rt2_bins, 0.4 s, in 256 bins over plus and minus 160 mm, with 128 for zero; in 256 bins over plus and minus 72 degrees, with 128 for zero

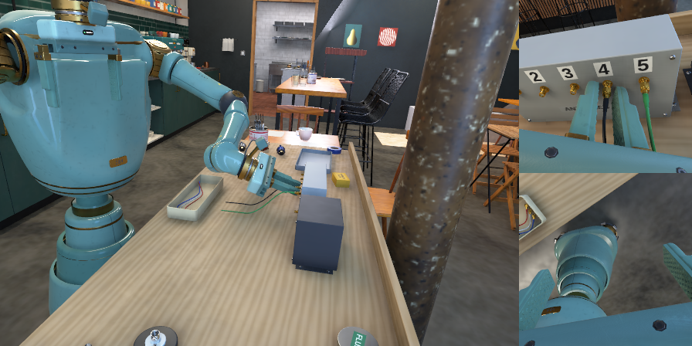R 385 -224 1161, 0 0 -100, 0 -100 0, 110. L 646 160 920, 82 45 -34, 30 -86 -41, 15. Base. Camera 947 -591 1255, -45 82 -35, 87 50 5

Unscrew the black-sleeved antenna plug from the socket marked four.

0 128 128 128 128 128 128 0 128 127 129 180 146 133 231 128 128 128
